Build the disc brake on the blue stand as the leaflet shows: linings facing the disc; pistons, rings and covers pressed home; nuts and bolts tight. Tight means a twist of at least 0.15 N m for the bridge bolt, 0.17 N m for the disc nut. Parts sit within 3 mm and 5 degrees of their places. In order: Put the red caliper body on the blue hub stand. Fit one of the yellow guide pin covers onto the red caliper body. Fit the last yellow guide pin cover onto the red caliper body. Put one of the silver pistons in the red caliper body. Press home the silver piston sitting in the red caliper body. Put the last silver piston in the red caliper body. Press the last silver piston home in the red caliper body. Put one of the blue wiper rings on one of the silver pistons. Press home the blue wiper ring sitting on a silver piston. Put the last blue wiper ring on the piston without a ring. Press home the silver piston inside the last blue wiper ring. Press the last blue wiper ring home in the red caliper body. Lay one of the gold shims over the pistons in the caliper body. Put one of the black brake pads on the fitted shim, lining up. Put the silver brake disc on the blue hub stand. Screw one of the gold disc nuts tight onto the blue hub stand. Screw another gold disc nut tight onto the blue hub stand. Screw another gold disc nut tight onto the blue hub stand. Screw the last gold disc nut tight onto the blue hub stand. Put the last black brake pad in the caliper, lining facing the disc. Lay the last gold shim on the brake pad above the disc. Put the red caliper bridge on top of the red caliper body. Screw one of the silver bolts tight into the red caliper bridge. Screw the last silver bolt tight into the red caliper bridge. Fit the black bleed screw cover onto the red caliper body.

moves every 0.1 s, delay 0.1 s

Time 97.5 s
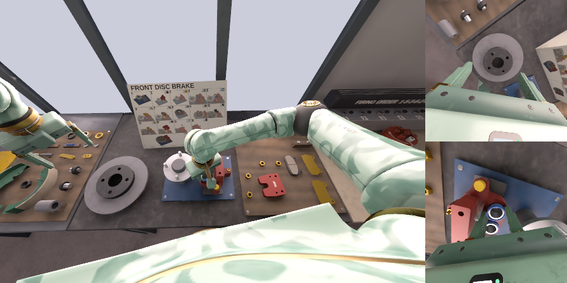C554 R493636305500600501414501449039e564570316 L391598307500600500569500572100e367529240 E488554

hold
hold
R500495499
R499489500
hold
R500496500
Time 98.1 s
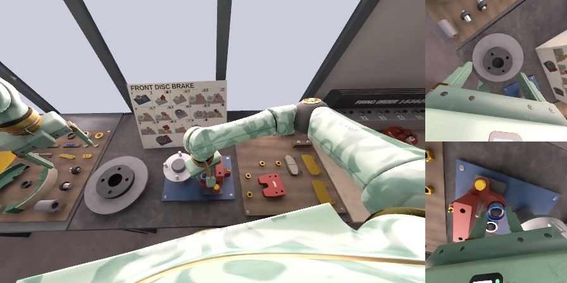C554 R493634305501600500414500449039e564569316 L391598307499600500569500572100e367529240 E488554

hold
hold
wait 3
R500500500501494501500
R500500500502488501500
R500500500502485501500
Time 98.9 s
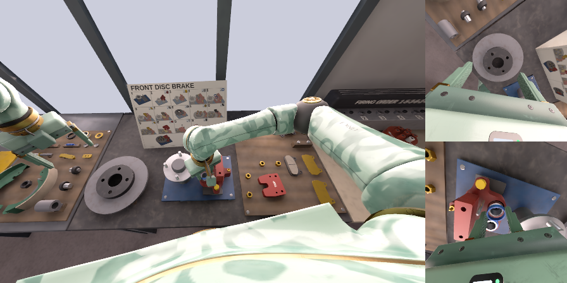C554 R493633305500600501416500446039e564568317 L391598307500600500569500572100e367529240 E488554

R500500499502485501500
R500500499502485501500e504506498
R501500500503485501500
R501500500502485502500
R500499500502486502500
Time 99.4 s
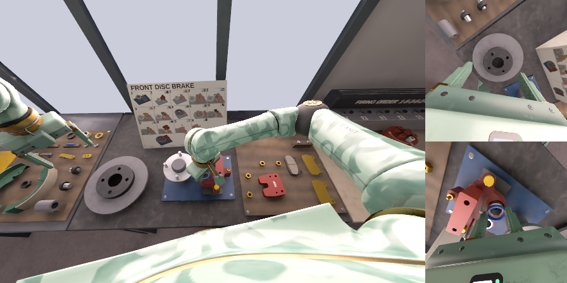C554 R493633305498600504432502427039e565570316 L391598307500600500569500572100e367529240 E488554

R500499499501492501500
R500500499501497500500
hold
hold
hold
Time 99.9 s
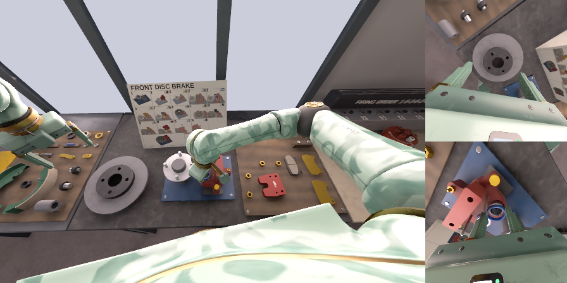C554 R493633305496600506444503417039e566571315 L391598307499600500569500572100e367529240 E488554

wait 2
R500502500
R500503500
R500504500499500500500
R500504499
R500502499500500500500
R501501499
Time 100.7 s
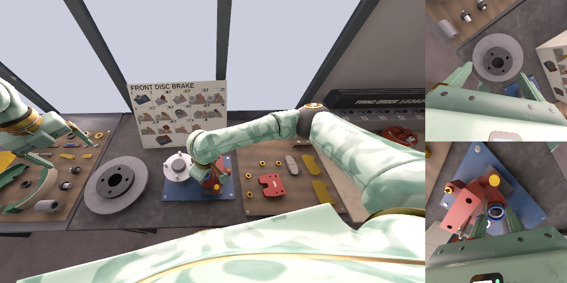C554 R493635305496600505444502417039e566572315 L391598307500600500569500572100e367529240 E488554

hold
R501500499501500501500
R501500500501500502500
R501500500502500503500
R500500499502500503500
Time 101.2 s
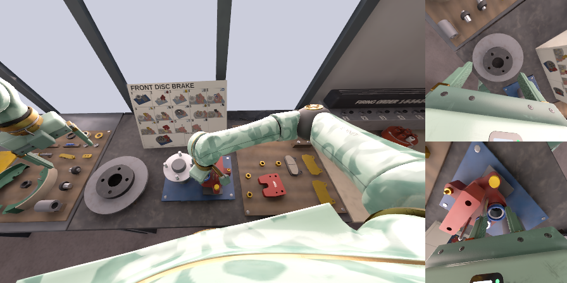C554 R493636305495600506444502417039e567572315 L391598307500600500569500572100e367529240 E488554

R500500499503500504500
R500500500503500504500
R501500500502500504500
R500500499502500504500
R500500499503500504500
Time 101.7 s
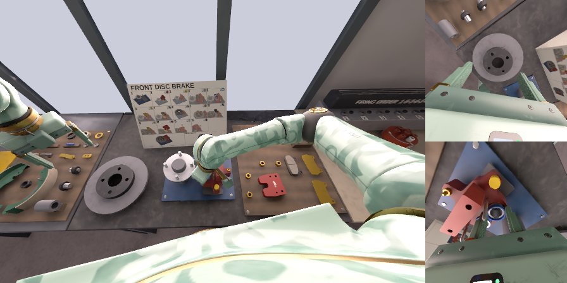C554 R493636305489599511444503417039e571574313 L391598307500600500569500572100e367529240 E488554

R500500500
hold
hold
R500503500
R500505500
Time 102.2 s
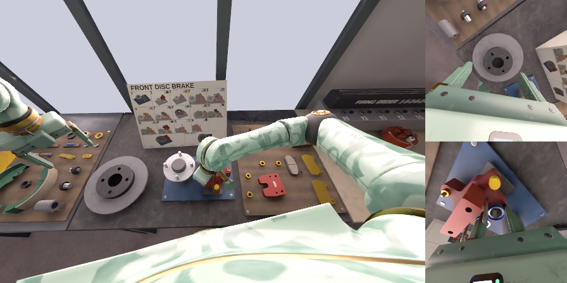C554 R493636305485598513444503417039e573575312 L391598307500600500569500572100e367529240 E488554

R500504500
hold
hold
hold
R500500500500500500510
R500500500500500500507
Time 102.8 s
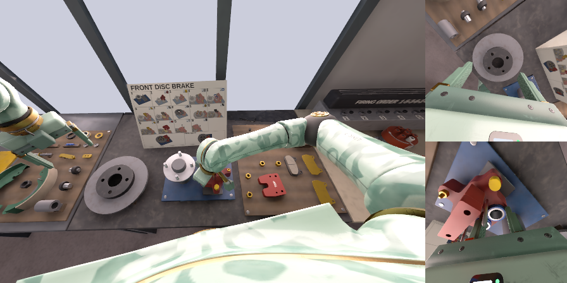C554 R493638305485598513444503417039e573576312 L391598307500600500569500572100e367529240 E488554

hold
hold
R500498499499502499500
R500494499497505497500
R500493500495508495500
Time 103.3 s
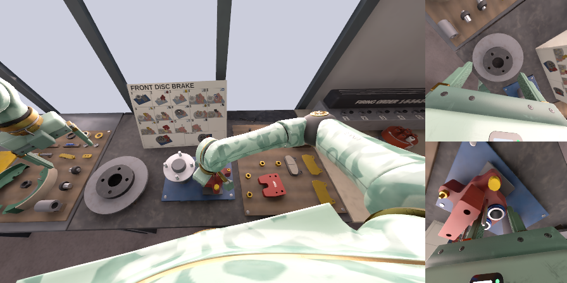C554 R493637305486598513443502418046e572576312 L391598307499600500569500572100e367529240 E488554

R501495500494510494500
R500496500493510493500
R500497499493510493500
R500498499495508495500
R501499500497505497500
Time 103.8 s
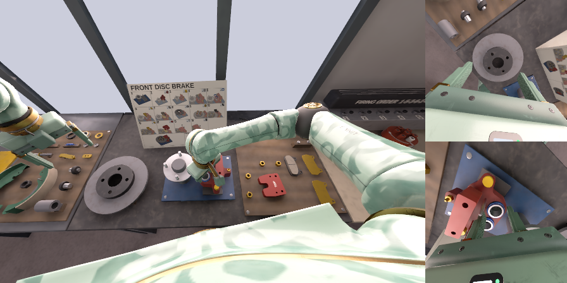C554 R493635305498600503429501429046e566571315 L391598307499600500569500572100e367529240 E488554

hold
hold
R500499499500500500500
R500499499500500500473
hold
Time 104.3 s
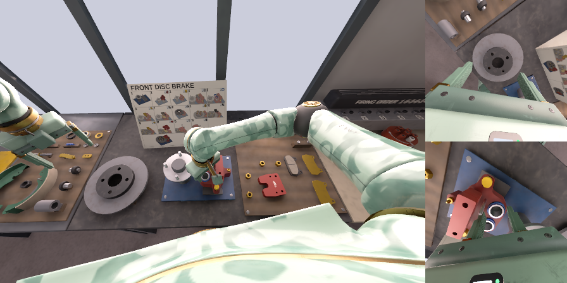C554 R493635305500600501427501431045e565570316 L391598307499600500569500572100e367529240 E488554

R500500500
hold
R500501500
R500504499
R500506499
R500507500
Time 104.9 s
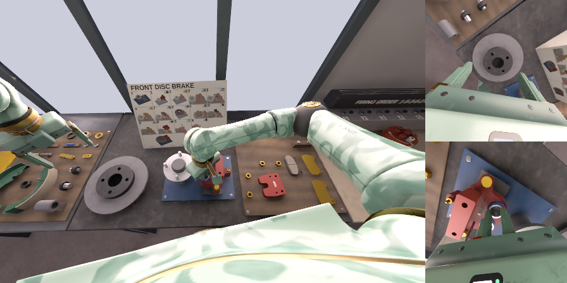C554 R493635305500600501427501431019e565571315 L391598307500600500569500572100e367529240 E488554

R501509500
R501511500
R501513500
hold
R501513500
hold
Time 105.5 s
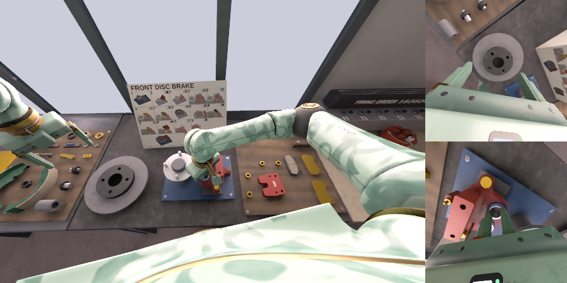C554 R493636305500600501427501431019e564572316 L391598308499600500569500572100e367529241 E488554

hold
R501504500
R501496500
R501494500
hold
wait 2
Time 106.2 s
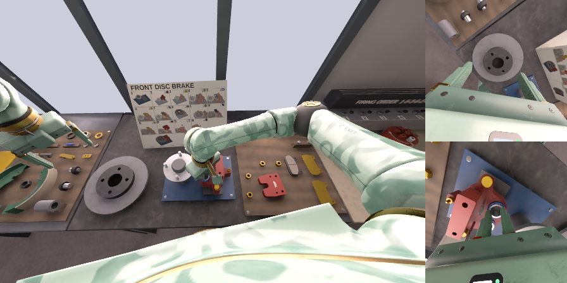C554 R493635305500600501427501431019e565570316 L391598307499600500569500572100e367529240 E488554

hold
R500499500500500500516
R500499499
hold
hold
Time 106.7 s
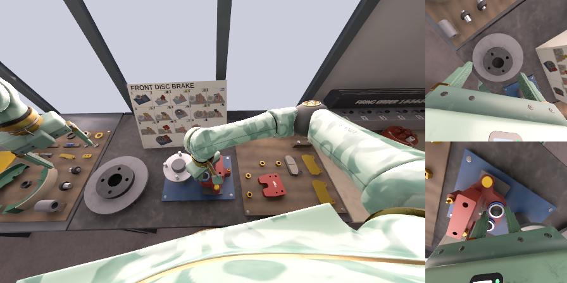C554 R493634305500600501427501431035e565570316 L391598307499600500569500572100e367529240 E488554

R500502500
R500506500
R500508499
R500508499
R500508500
